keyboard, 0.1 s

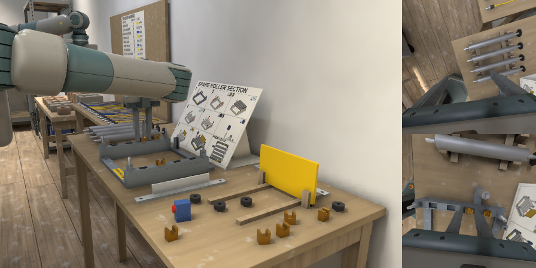R -220 307 1179, 0 100 0, 85 0 52, 33. L -497 125 1360, 0 100 0, 91 0 41, 128. Base. Camera 375, 0 24 97, 100 -1 0

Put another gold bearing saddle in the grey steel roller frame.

R> d12 r6 s14 e1 z6
